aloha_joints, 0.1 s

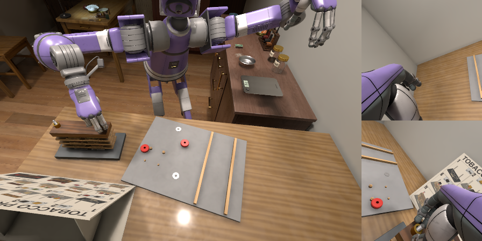R joints 141 102 -92 130 85 -68 20, 411 -360 971, 3 1 -100, 99 17 3, 19, tips 15 27 125, 24 62 126, 6 61 125, -10 43 57. L joints 161 67 -71 106 96 -109 40, 419 300 1215, 0 0 -100, -100 0 0, 96, tips 15 12 123, 21 -106 124, 4 -106 125, -13 -107 122. Torso joints 332. Base. Camera 837 -228 1438, -61 22 -76, 29 96 4
[2.809, 1.162, -1.234, 1.846, 1.678, -1.910, 0.705, 1.00, 0.015, 0.012, 0.123, 0.021, -0.106, 0.124, 0.004, -0.106, 0.125, -0.013, -0.107, 0.122, 2.469, 1.778, -1.600, 2.269, 1.485, -1.195, 0.354, 0.20, 0.015, 0.027, 0.125, 0.024, 0.062, 0.126, 0.006, 0.061, 0.125, -0.010, 0.043, 0.057, 0.332, 0.000, 0.000, 0.000]

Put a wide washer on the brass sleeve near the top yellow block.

[2.809, 1.162, -1.234, 1.846, 1.678, -1.910, 0.704, 1.00, 0.015, 0.012, 0.123, 0.021, -0.106, 0.124, 0.004, -0.106, 0.125, -0.013, -0.107, 0.122, 2.485, 1.761, -1.557, 2.254, 1.520, -1.241, 0.354, 0.30, 0.015, 0.025, 0.125, 0.024, 0.068, 0.126, 0.006, 0.068, 0.125, -0.010, 0.042, 0.061, 0.332, 0.000, 0.000, 0.000]
